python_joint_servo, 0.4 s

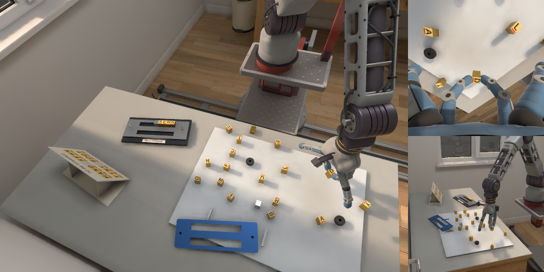R joints -29 34 105 0 41 164, 770 265 86, 0 0 -100, -70 -71 0, 126, tips 18 -98 131, 18 104 128, -18 15 150, -18 -15 150. Torso joints 386. Camera 1184 109 758, -50 -29 -82, -39 92 -8
arm.servo_j([-0.505, 0.597, 1.830, -0.001, 0.716, 2.856])
arm.gripper.move(0.126)
arm.move_thumb(0.018, -0.098, 0.131)
arm.move_index(0.018, 0.104, 0.128)
arm.move_middle(-0.018, 0.015, 0.150)
arm.move_ring(-0.018, -0.015, 0.150)
torso.move(0.386)

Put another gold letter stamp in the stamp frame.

arm.servo_j([-0.340, 0.526, 1.965, -0.008, 0.659, 2.743])
arm.move_index(0.018, 0.104, 0.129)
arm.move_middle(-0.018, 0.004, 0.146)
arm.move_ring(-0.018, -0.005, 0.147)
